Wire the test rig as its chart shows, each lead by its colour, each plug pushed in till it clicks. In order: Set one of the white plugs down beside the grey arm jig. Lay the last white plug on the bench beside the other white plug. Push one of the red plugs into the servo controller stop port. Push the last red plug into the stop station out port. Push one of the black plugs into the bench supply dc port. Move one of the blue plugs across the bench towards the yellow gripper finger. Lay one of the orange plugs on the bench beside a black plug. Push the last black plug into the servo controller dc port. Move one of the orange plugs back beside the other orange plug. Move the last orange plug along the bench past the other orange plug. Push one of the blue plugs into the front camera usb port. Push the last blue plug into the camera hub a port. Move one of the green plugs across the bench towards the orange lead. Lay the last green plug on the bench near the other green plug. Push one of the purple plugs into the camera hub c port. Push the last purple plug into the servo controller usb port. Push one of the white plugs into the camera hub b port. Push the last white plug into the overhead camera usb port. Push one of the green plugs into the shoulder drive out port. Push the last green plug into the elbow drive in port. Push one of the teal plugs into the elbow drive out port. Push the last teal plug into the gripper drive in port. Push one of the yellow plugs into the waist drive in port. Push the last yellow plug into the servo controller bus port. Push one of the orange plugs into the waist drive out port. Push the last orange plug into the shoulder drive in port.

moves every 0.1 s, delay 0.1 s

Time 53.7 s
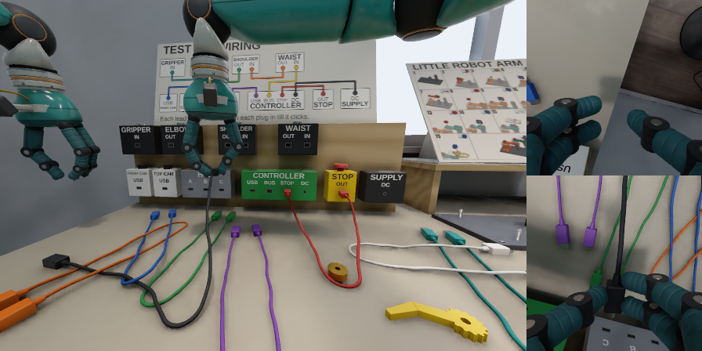C509 R473509335497599511403499475010t500487645i512514646m488512646e547453314 L396513339499599512401501487021t500519646i512482646m488482646e372450261 E491509

R527497498500517500500
R528497497500518500500 L506501502500499500500
R528499496500517500500 L517501505500498500500
R529500494499517500500 L530503509500497500500
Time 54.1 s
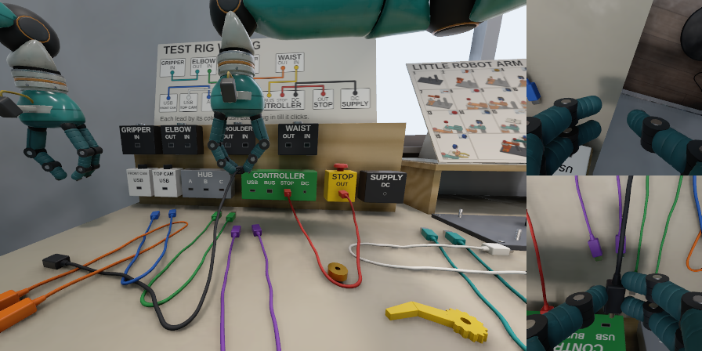C509 R484508334500599512400500498010t500487645i512514646m488512646e557452314 L397513340499599512401501487021t500519646i512482646m488482646e373451262 E491509

R530500493499517500500e526494496 L542504513500496500500
R531501492500517500500 L548504516499495499500
R532502491500518500500 L550504516499495499500e528500528
R533503490500518500500 L551505516500495500500e532499528
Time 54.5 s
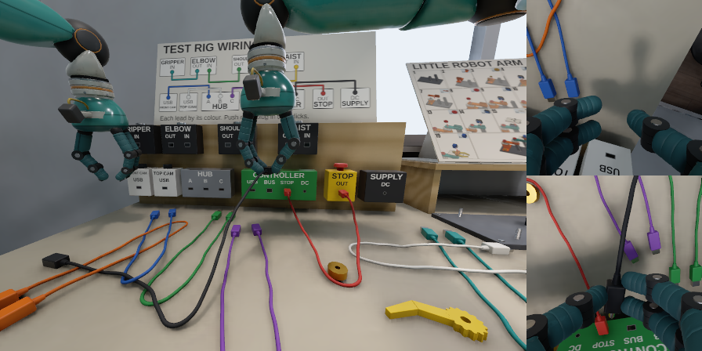C509 R499508330502599511404499528010t500487645i512514646m488512646e569450312 L417515346499599511402501480021t500519646i512482646m488482646e381451272 E491509

R533504489499517499500 L550505516500495500500e532501526
R530504489499515499500 L543505513500495499500e529504522
R523502492500512500500 L533502510501496499500e523502516
R514501495500508500500 L520502506
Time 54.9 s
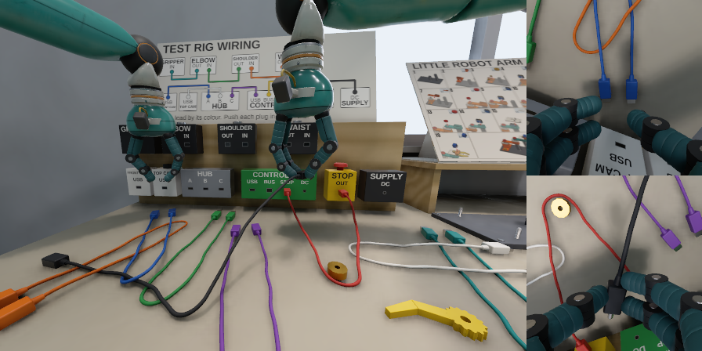C509 R512510326505599510414500551009t500487645i512513646m488512646e581449308 L437517352499599511404502472021t500519646i512482646m488482646e394452283 E491509

R506500498 L508502503
L501501501500500500500
L499500500
hold
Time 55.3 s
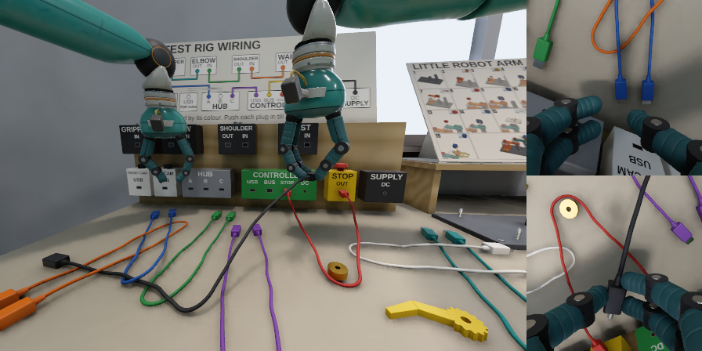C509 R515510325506599509416500555009t500487645i512513646m488512646e585449306 L441518353499599511404502471021t500519646i512482646m488482646e399452285 E491509

L499505500
L498515502
L496526503
L495533504500501500500
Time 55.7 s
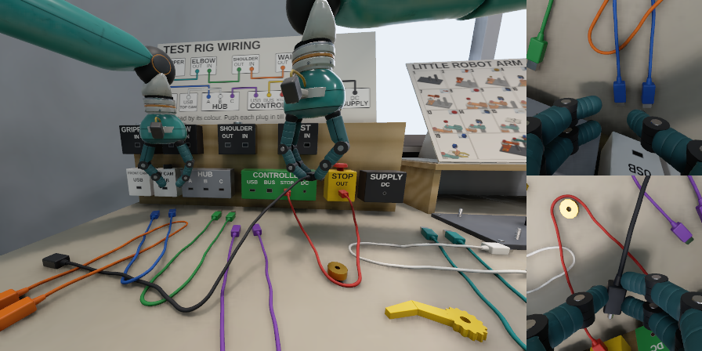C509 R515510325506599509416500554009t500487645i512513646m488512646e585449306 L440522354499599511404502471021t500519646i512482646m488482646e398454286 E491509

L496535504
L498532502e502513503
L500525501
L500516500
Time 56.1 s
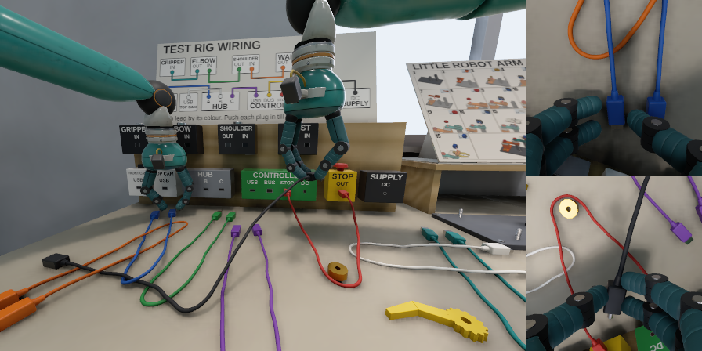C509 R515510325506599509416500554009t500487645i512513646m488512646e585449306 L439537355499599511404502472021t500519646i512482646m488482646e399461287 E491509

R500501500 L500509500
hold
L500501500
hold
Lt500501500
Lt500495500i500504500m500504500
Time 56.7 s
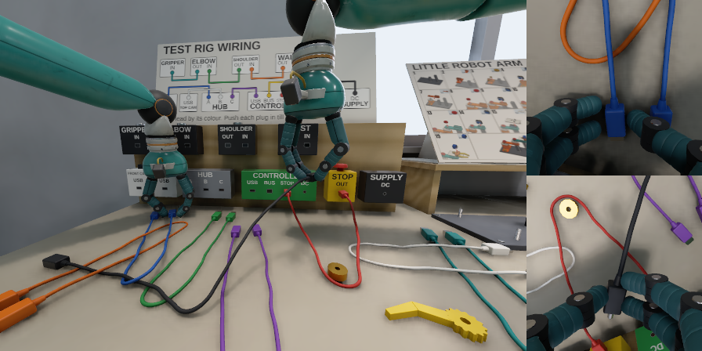C509 R515510325506599509416500554009t500487645i512513646m488512646e585449306 L439540355499599511404502472020t500519645i512482646m488482646e399463288 E491509

hold
Lm500504500
Lt500495500i500504500m500505500
Lt500499500i500499500
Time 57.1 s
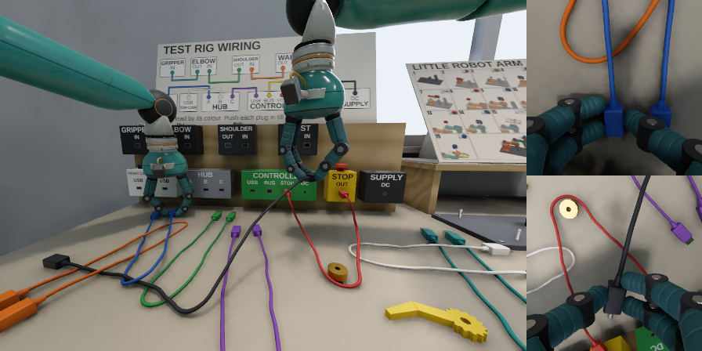C509 R515510325506599509416500554009t500487645i512513646m488512646e585449306 L438539355499599511404502472014t500516646i512484646m488485646e399463288 E491509

Lt500498499i500501500m500501500
L500502500t500488495i500508497m500507497
Lt500478489i500517493m500515493
Lt500471484i500523490m500521490
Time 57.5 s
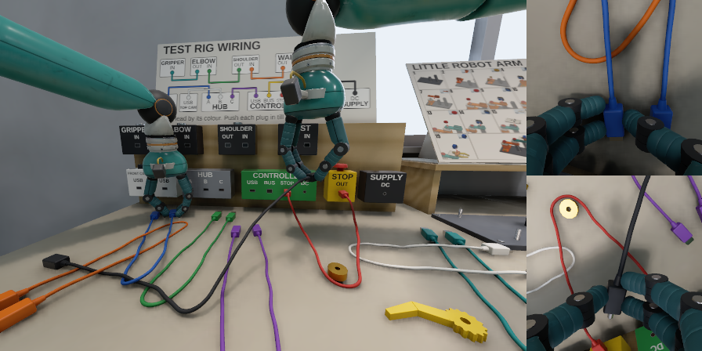C509 R515510325506599509416500554009t500487645i512513646m488512646e585449306 L439540355499599511404502472011t500514645i512485646m488487647e399463288 E491509

Lt500474485m500522489
L501495498500501500500t500476487i500518492m500519491
L503484495500502500500t500474485i500520491m500522490
L507472488500506500500t500479489i500516493m500518492
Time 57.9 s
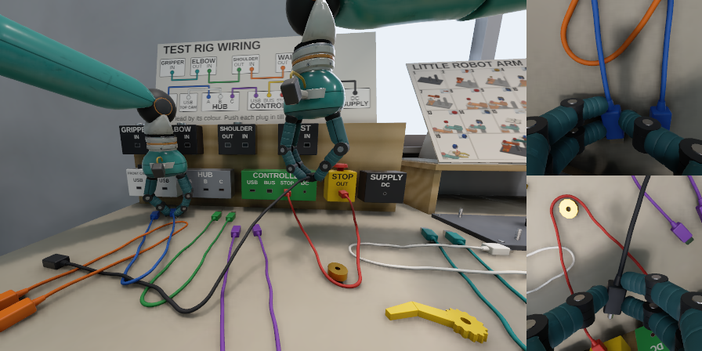C509 R515510325506599509416500554009t500487645i512513646m488512646e585449306 L439538354499599511404502473008t500512644i512487646m488487646e399463287 E491509

L513466478500512501500t500482491i500514494m500515493
L518465472500515501500
L519465470499516501500t500480490i500515494m500516493e492477490
L517468470499516501500t500478488i500517493m500519492e494478490
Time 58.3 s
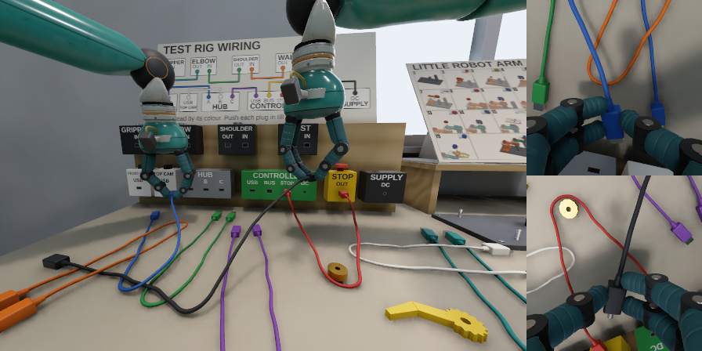C509 R515510325506599509416500554009t500487645i512513646m488512646e585449306 L445523344500599512400501491008t500512644i512487646m488487646e395455284 E491509

L515472472499517501500t500475486i500520491m500521490e494484491
L513476475499517500500t500476487i500519492m500520491e495486492
L511481477499517500500t500476486i500520491m500521490
L511482478500517500500t500481490i500515494m500517493
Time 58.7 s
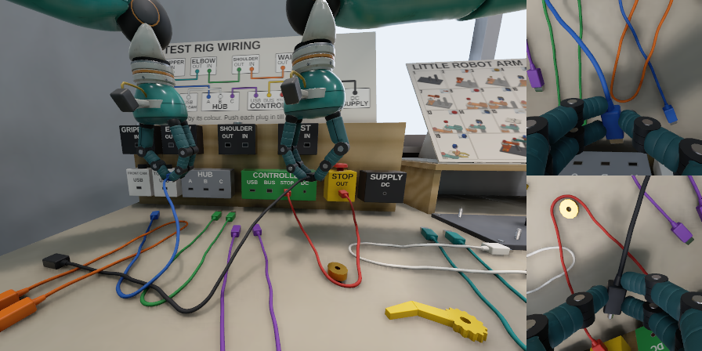C509 R515510325506599509416500554009t500487645i512513646m488512646e585449306 L451513334502599511401500513008t500512644i512487646m488487646e392447280 E491509

L510486478500517500500t500482491i500514494m500515493
L510485479500517500500
L509486479499517500500
L509486479499517500500
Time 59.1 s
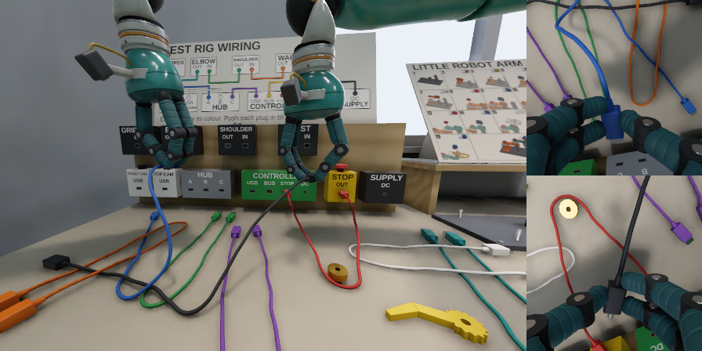C509 R515511325506599509416500554009t500487645i512513646m488512646e585449306 L456505323505599511409500542008t500512644i512487646m488487646e390444277 E491509

L510487480500517500500
L510489480500517500500
L509492479500517500500e500493496
L509495479499517500500
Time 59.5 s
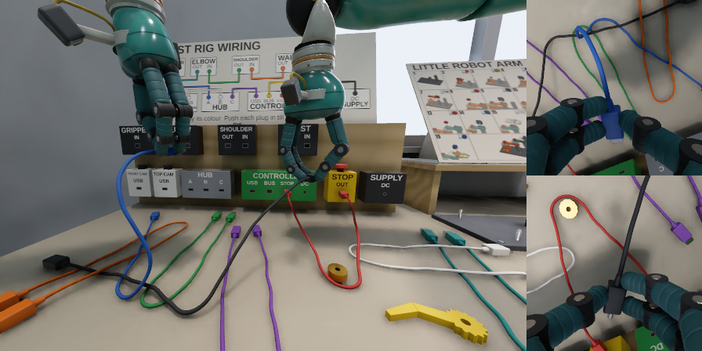C509 R515511325506599509416500554009t500487645i512513646m488512646e585449306 L460499314507599509423500564008t500512644i512487646m488487646e389442275 E491509

L510497480499517500500
L511500480500517500500
L511504479500517500500
L511506479499517500500
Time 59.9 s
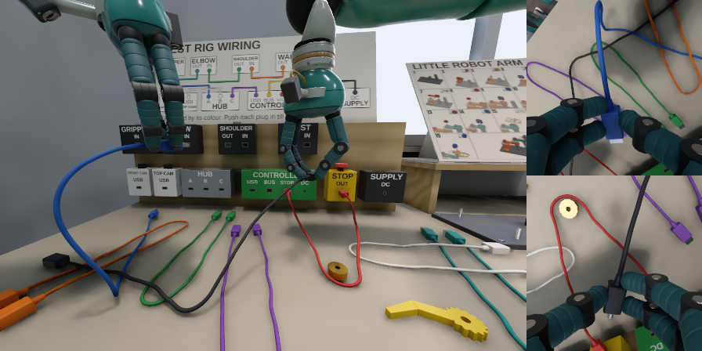C509 R515510325506599509416500554009t500487645i512513646m488512646e585449306 L465498305509599507443500582008t500512644i512487646m488487646e389440275 E491509

L511509480499517500500
L511511480500517500500
L511511480500517500500e506502505
L512511480500517500500e507502506
